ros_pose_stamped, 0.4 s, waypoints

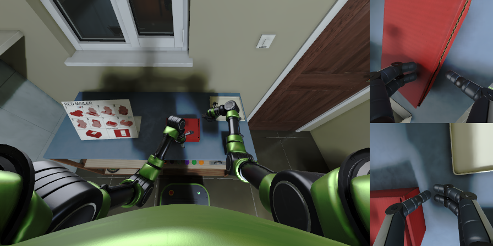R 624 -163 72, 21 20 -96, -5 -97 -22, 4, tips 0 -9 140, 12 12 143, -12 12 143. L 472 31 82, 41 0 -91, -88 -24 -40, 51, tips 0 34 132, 12 -34 134, -12 -34 135. Base. Camera 102 0 911, 50 1 -87, 1 -100 0
right_pose: {position: {x: 0.6236, y: -0.1631, z: 0.0724}, orientation: {x: -0.989, y: 0.037, z: -0.100, w: 0.106}}
right_gripper: {position: 0.0037}
right_thumb: {thumb_x: 0.0000, thumb_y: -0.0091, thumb_z: 0.1400}
right_index: {index_x: 0.0115, index_y: 0.0117, index_z: 0.1433}
right_middle: {middle_x: -0.0115, middle_y: 0.0117, middle_z: 0.1432}
left_pose: {position: {x: 0.4725, y: 0.0311, z: 0.0817}, orientation: {x: -0.771, y: 0.601, z: -0.166, w: 0.129}}
left_gripper: {position: 0.0512}
left_thumb: {thumb_x: 0.0000, thumb_y: 0.0342, thumb_z: 0.1322}
left_index: {index_x: 0.0115, index_y: -0.0342, index_z: 0.1336}
left_middle: {middle_x: -0.0115, middle_y: -0.0338, middle_z: 0.1347}
base: {forward: 0.0000, left: 0.0000, turn_left: 0.000}

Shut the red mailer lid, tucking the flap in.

right_pose: {position: {x: 0.5345, y: -0.2597, z: 0.1008}, orientation: {x: -0.965, y: -0.183, z: -0.181, w: -0.045}}
right_gripper: {position: 0.0287}
right_thumb: {thumb_x: 0.0000, thumb_y: -0.0234, thumb_z: 0.1456}
right_index: {index_x: 0.0115, index_y: 0.0225, index_z: 0.1471}
right_middle: {middle_x: -0.0115, middle_y: 0.0226, middle_z: 0.1470}
left_pose: {position: {x: 0.4672, y: 0.0317, z: 0.0712}, orientation: {x: -0.778, y: 0.594, z: -0.163, w: 0.124}}
left_gripper: {position: 0.0502}
left_thumb: {thumb_x: 0.0000, thumb_y: 0.0352, thumb_z: 0.1324}
left_index: {index_x: 0.0115, index_y: -0.0332, index_z: 0.1334}
left_middle: {middle_x: -0.0115, middle_y: -0.0296, middle_z: 0.1336}
base: {forward: -0.0001, left: 0.0000, turn_left: 0.000}
